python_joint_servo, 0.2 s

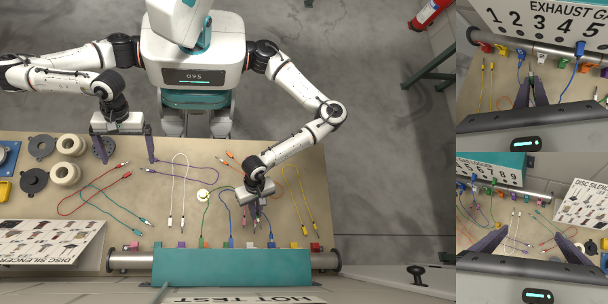R joints 122 53 -84 125 99 -96 72, 415 -197 378, 44 1 -90, 2 -100 0, 128. L joints 97 43 -100 104 65 -81 85, 568 228 188, 45 17 -88, 34 -94 0, 13. Torso joints 355. Base. Camera 671 28 1214, -32 9 -94, 2 100 9
right.servo_j([2.126, 0.924, -1.463, 2.180, 1.726, -1.680, 1.254])
right.gripper.move(0.128)
left.servo_j([1.696, 0.745, -1.742, 1.820, 1.141, -1.405, 1.478])
left.gripper.move(0.013)
torso.move(0.355)
base.move(0.000, 0.000, 0.000)

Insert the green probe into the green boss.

right.servo_j([2.124, 0.926, -1.464, 2.183, 1.724, -1.678, 1.255])
left.servo_j([1.686, 0.645, -1.751, 1.828, 1.132, -1.385, 1.493])
left.gripper.move(0.009)
